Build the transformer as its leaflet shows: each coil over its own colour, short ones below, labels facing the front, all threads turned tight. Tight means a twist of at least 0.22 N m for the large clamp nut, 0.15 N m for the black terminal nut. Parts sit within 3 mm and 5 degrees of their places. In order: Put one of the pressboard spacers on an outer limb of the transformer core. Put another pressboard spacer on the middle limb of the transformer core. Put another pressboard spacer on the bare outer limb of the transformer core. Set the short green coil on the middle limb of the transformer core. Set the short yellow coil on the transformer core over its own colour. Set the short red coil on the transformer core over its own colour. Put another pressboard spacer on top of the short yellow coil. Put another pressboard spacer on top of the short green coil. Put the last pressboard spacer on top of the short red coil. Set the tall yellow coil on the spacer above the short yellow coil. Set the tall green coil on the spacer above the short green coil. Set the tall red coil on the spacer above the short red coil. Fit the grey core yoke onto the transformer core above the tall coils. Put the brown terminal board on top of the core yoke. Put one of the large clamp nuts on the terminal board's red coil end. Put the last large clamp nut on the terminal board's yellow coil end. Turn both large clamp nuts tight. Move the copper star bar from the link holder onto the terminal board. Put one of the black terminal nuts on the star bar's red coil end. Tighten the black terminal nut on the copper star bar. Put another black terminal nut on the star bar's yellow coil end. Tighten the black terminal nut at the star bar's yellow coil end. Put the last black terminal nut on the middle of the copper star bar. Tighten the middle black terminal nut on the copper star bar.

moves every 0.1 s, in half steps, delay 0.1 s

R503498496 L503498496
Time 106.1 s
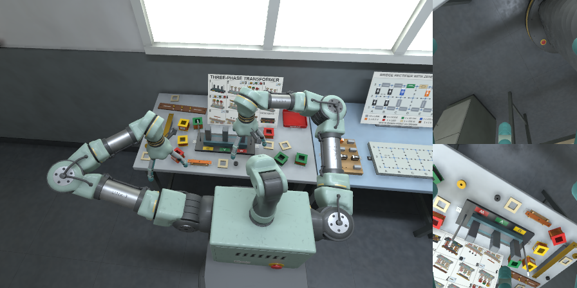C554 R524707401500600500400500510142t500418647i571541647m429541647e593659396 L444712382500600500600500491142t500582647i571459647m429459647e390657337

hold
L500496498500498500500
L498496498500496500500
L496498497500492498500
L495500495502490498500e495508491
L493500495502488498500
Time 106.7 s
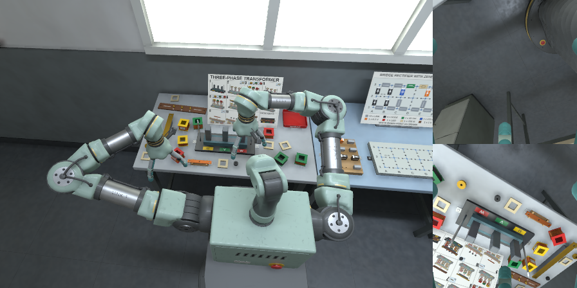C554 R524707401500600500400500510142t500418647i571541647m429541647e593659396 L443712382501600500600499493142t500582647i571459647m429459647e390658336

L491500494500484498500e496506487
L489502494501482496500e494510485
L487502494501480496500e493514483
L487504492501478496500e492518485
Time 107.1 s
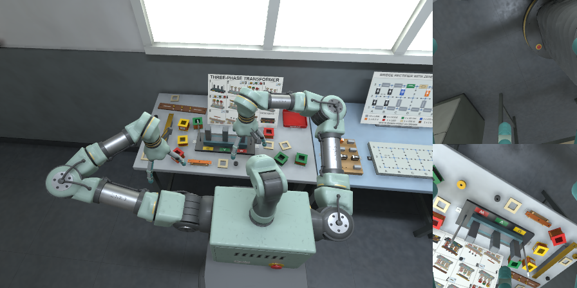C554 R524707401500600500400500510142t500418647i571541647m429541647e593660396 L441713381503600501600497503142t500582647i571459647m429459647e389660333

L489506492499474496500e492522489
L489508492499472494500e492524487
L489508494499472494500e490526484
L491510494499472492500e492530487
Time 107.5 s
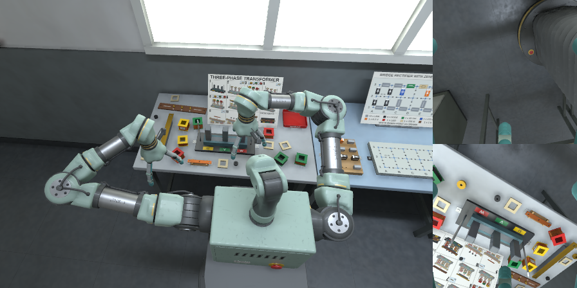C554 R524707401500600500400500510142t500418647i571541647m429541647e593659396 L439714381506600501598494518142t500582647i571459647m429459647e387664330

L492512497499472492500e491536490
L496512497497470491500e489538492
L498514498497470491500e494536499
L500514500495472491500e492540501
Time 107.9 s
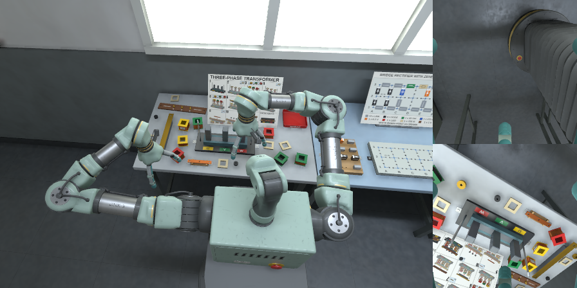C554 R524707401500600500400500510142t500418647i571541647m429541647e593659396 L438717380511599502593489536142t500582647i571459647m429459647e385671328

L504516503495472491500e493540505
L506516503495472491500e496542512
L509514506495474493500e497540518
L513512508493476493500e498538526
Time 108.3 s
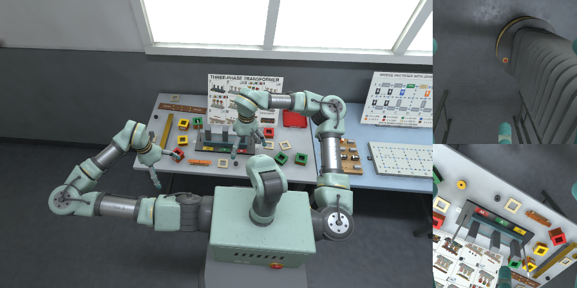C554 R524707401500600500400500510142t500418647i571541647m429541647e593659396 L438720381517598502583485553142t500582647i571459647m429459647e384678328

L517512509493476495500e497534528
L518512511493476495500e499530530
R502498498 L518510513494476497500
L518506515494478499500
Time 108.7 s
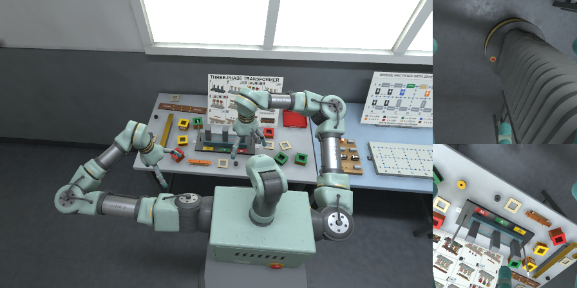C554 R524707401500600500400500510142t500418647i571541647m429541647e593659396 L440723383521598500573484567142t500582647i571459647m429459647e384684332

L518504513494480501500e506520539
L520502513494480501500e508518540
Re498500500 L518500515493480503500e508502538
L518498515495482505500e510498538
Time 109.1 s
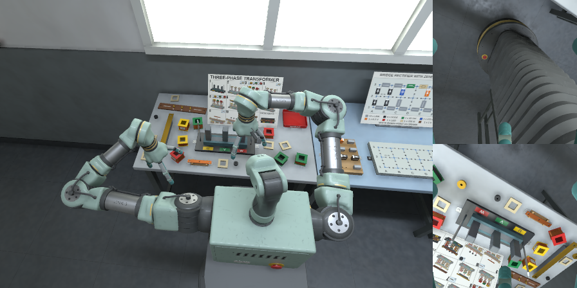C554 R524706401500600500400500510142t500418647i571541647m429541647e593659396 L443724386522598499563487577142t500582647i571459647m429459647e385687338

Re496502499 L516494517495480507500e510488538
L516490517494478509500e512484540
L512488516496478510500e514482539
L508488513496480510500e513480533
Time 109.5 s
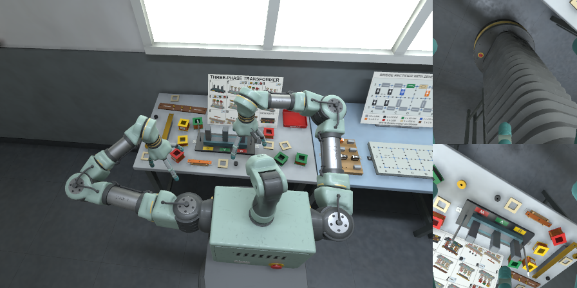C554 R524707401500600500400500510142t500418647i571541647m429541647e593659396 L446724390519598498554491584142t500582647i571459647m429459647e386686344

L506488511498482510500e510480526
L505488509498484510500e510476524
L503486509500484512500e509476522
L501486508500484512500e509474520
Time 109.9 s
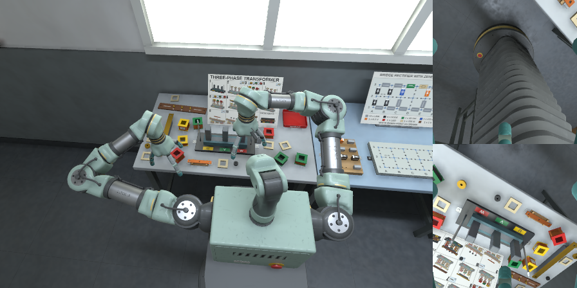C554 R524707401500600500400500510142t500418647i571541647m429541647e593659396 L447723392513599498544496590142t500582647i571459647m429459647e388682349

L499486506500486510500e510474516
L499488506501486508500e508480513
L497488504501488508500e507478509
L497488504501488508500
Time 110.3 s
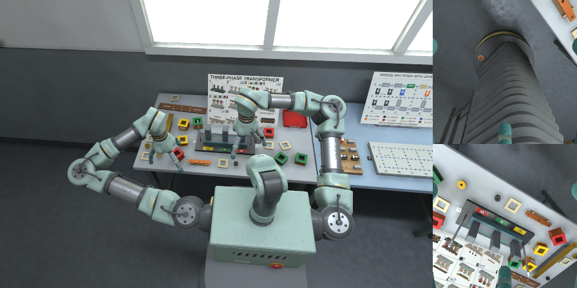C554 R524707401500600500400500510142t500418647i571541647m429541647e593659396 L446721394506600499535499594142t500582647i571459647m429459647e389678352

L498488502501490506500
L498490502501492506500
L498492500501494504500e505488505
L500494500501496504500
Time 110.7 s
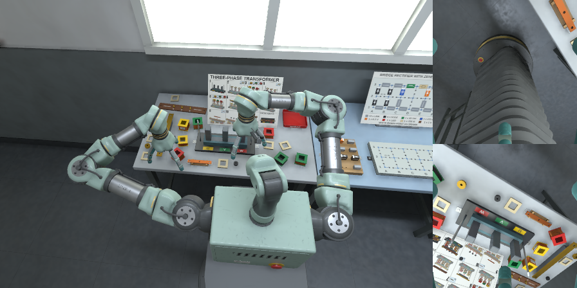C554 R524707401500600500400500510142t500418647i571541647m429541647e593659396 L445719395502600500528500596142t500582647i571459647m429459647e390675353

hold
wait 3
L503496496
L503494494
hold
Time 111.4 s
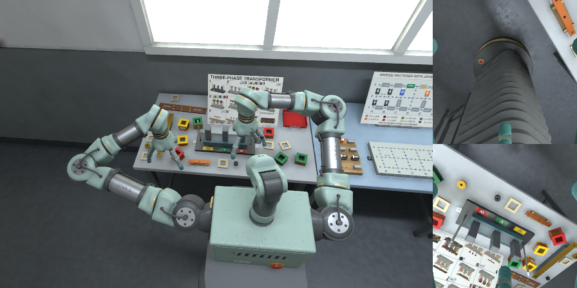C554 R524707401500600500400500510142t500418647i571541647m429541647e593659396 L445719395500600500527500596142t500582647i571459647m429459647e390674353

hold
hold
hold
B499503496
B498509488
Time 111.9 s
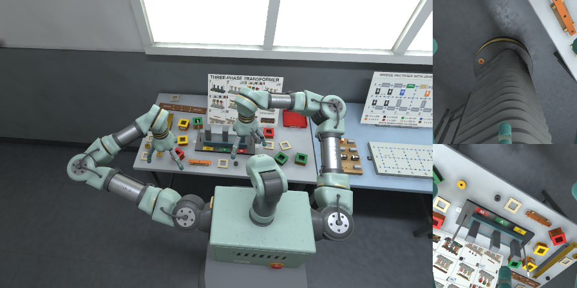C554 R524707401500600500400500510142t500418647i571541647m429541647e593659396 L445718395500600500527500596142t500582647i571459647m429459647e390674353

B498517479
L496498497 B497523470
B496529462
B495535455
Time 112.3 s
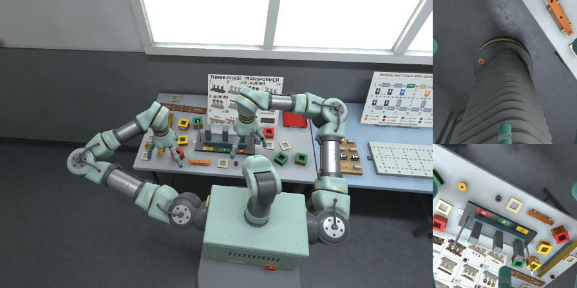C554 R524707401500600500401500515142t500418647i571541647m429541647e592659392 L444718399500600500532500595142t500582647i571459647m429459647e387674361

B495541448
B494546441
B494550435
B494554430
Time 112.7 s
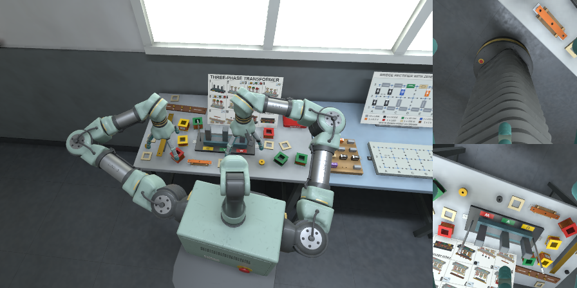C554 R521707400500600500405500530142t500418647i571541647m429541647e587659381 L442718411500600500546500589142t500582647i571459647m429459647e380674382

B494557427
B494559424
B494561422
B493562421
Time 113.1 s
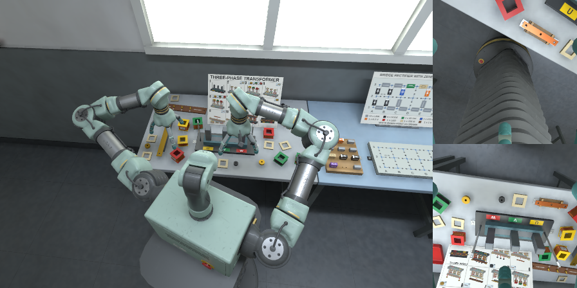C554 R517707400500600500414500551142t500418647i571541647m429541647e577659367 L442718428500600500565500576142t500582647i571459647m429459647e376674413

B493561421
B494560422
B494559423
B494557426
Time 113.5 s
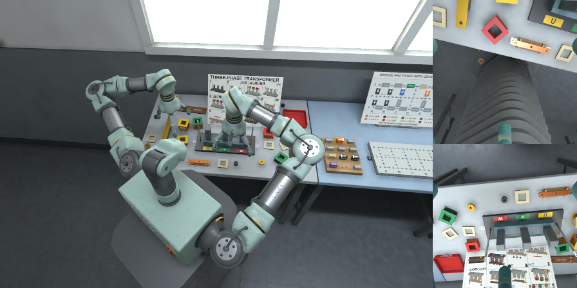C554 R512707401500600500428500570142t500418647i571541647m429541647e564659354 L447718446500600500581500559142t500582647i571459647m429459647e379674447

B494554431
B494550436
B494546441
B495541447
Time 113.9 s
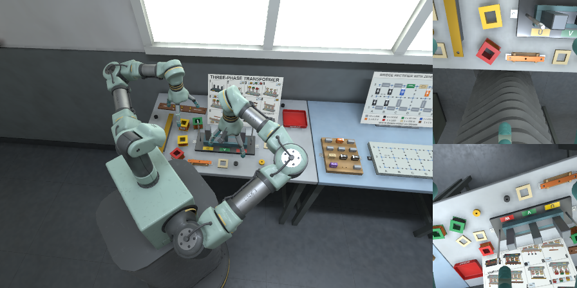C554 R509707403500600499444500583142t500418647i571541647m429541647e550659346 L455719461500600500591500540142t500582647i571459647m429459647e389674476

B495535454
B496529462
B497523470
B498516479
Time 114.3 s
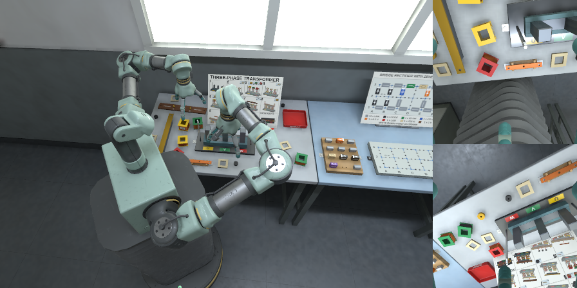C554 R508707404500600500457500590142t500418647i571541647m429541647e539659342 L462718469500600500596500527142t500582647i571459647m429459647e399673494

B498510488
hold
hold
hold
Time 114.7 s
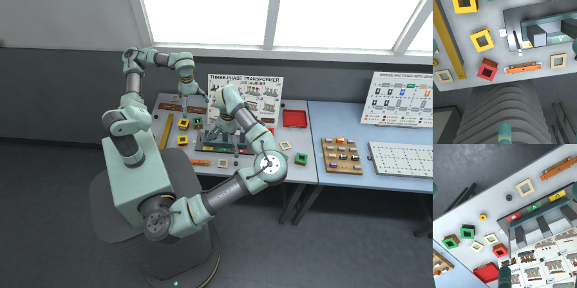C554 R507707405500600500461500592142t500418647i571541647m429541647e536659341 L464718472500600500597500523142t500582647i571459647m429459647e402673499

hold
hold
hold
hold
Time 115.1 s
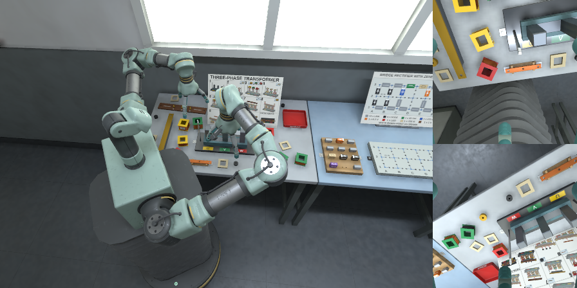C554 R507707404500600500461500592142t500418647i571541647m429541647e536659341 L464718471500600500597500523142t500582647i571459647m429459647e401674499

hold
L499496494
hold
hold
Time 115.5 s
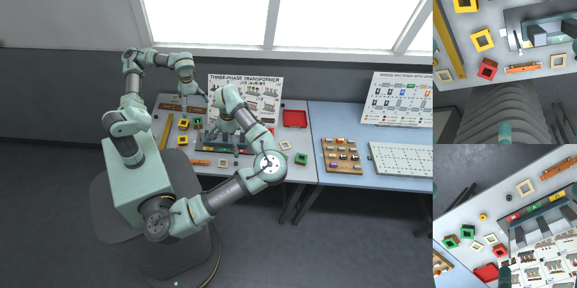C554 R507707405500600500461500592142t500418647i571541647m429541647e536659341 L464718471500600500597500523142t500582647i571459647m429459647e401674499

hold
R497504498e500508503 L498504499e503506500
R498518496e499520502 L497516498e503520500
R498536496e499538502 L498534496e503538500
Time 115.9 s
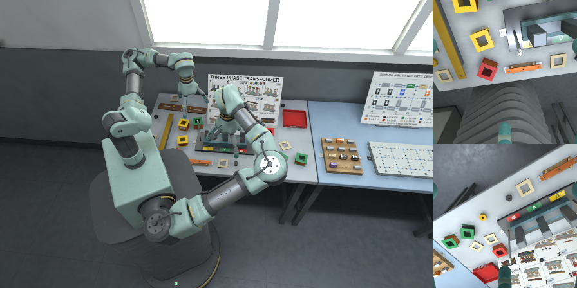C554 R507707405500600500461500592142t500418647i571541647m429541647e536659341 L464719471500600500597500523142t500582647i571459647m429459647e401674499

R500550497e500554503 L498550496e503552500
R500558497e502560504 L500560497e502556501
R500554497e502556504 L500554497e502552501
R498546496e500548503 L500546497e503546500
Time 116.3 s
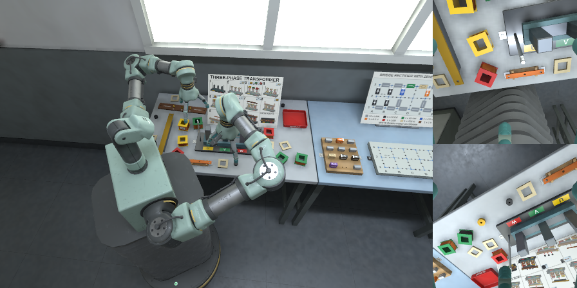C554 R507717405500600500461500592142t500418647i571541647m429541647e536668342 L464729471500600500597500523142t500582647i571459647m429459647e401682499

R498540496e499544502 L498540496e503544500
R498536496e497542500 L498536496e503544500
R500526497e496532502 L498524496e503536500
hold
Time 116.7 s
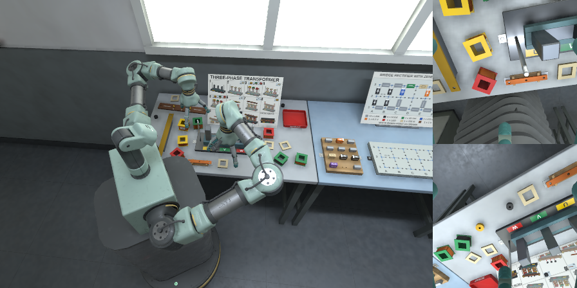C554 R507726404500600500461500592142t500418647i571541647m429541647e536677341 L464737471500600500597500523142t500582647i571459647m429459647e401691499

hold
hold
hold
hold
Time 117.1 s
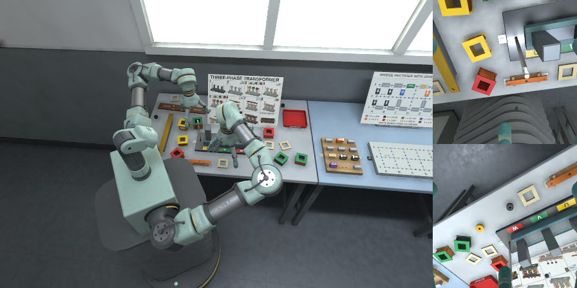C554 R507726404500600500461500592142t500418647i571541647m429541647e536679341 L464738471500600500597500523142t500582647i571459647m429459647e401693499

hold
E507503
E529513
E557526
E578535
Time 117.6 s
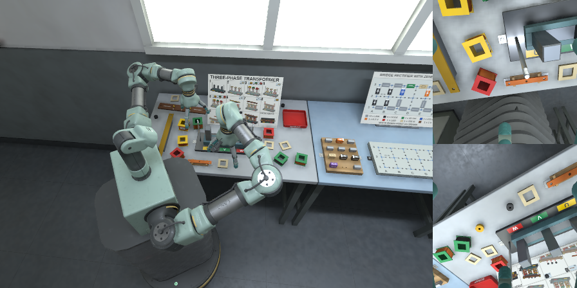C554 R507726405500600500461500592142t500418647i571541647m429541647e536679341 L464738471500600500597500523142t500582647i571459647m429459647e401693499

E579535
E557525
R498498497
hold
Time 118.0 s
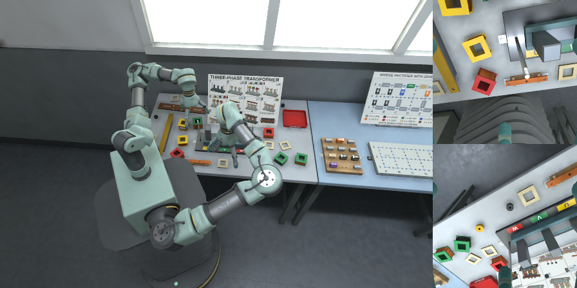C554 R507726405500600500461500592142t500418647i571541647m429541647e536679341 L464738471500600500597500523142t500582647i571459647m429459647e401693499

hold
hold
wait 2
R504498475 L492504509500492500500t500497500i498501500m502501500
R512500449 L484510525502480499500t500489500i490506500m510506500
